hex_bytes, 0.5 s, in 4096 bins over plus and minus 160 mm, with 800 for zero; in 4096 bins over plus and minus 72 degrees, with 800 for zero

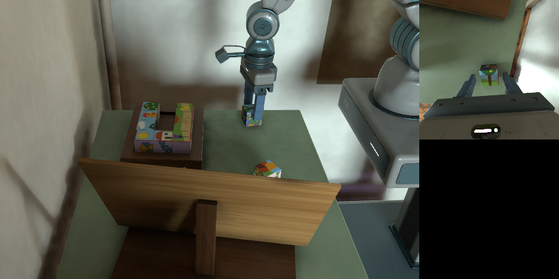R 122 570 933, -1 100 0, -24 -1 97, 62. Camera 612, 2 58 81, 100 -3 0

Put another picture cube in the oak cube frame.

80880082B800800800CD6
